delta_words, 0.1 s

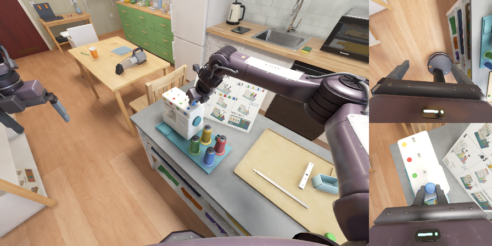R 45 464 546, -23 88 41, 86 0 50, 27. L -421 331 292, 1 100 -4, 92 1 38, 110. Base. Head -6 48. Camera 728, 0 75 66, 100 0 0

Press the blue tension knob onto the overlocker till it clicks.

R down 4 near 1 close 26 L right 0
